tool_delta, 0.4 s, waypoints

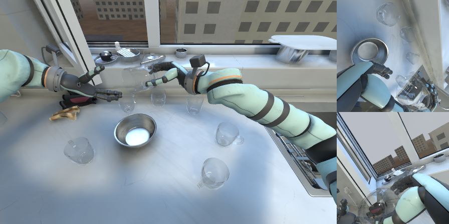R -50 194 350, -97 23 1, 0 -4 100, 59, tips 12 2 105, 18 74 105, 3 74 105. L -167 211 340, 98 -19 7, -18 -97 -15, 81, tips 13 10 103, 18 -90 104, 3 -89 106. Base. Head 0 32. Camera 473, 0 70 72, 100 0 0

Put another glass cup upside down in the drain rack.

R432515354473470537485t503537493i499475496m501488498 L476488456538465518500t500500500i500501500m501500500 B500500500 E501500
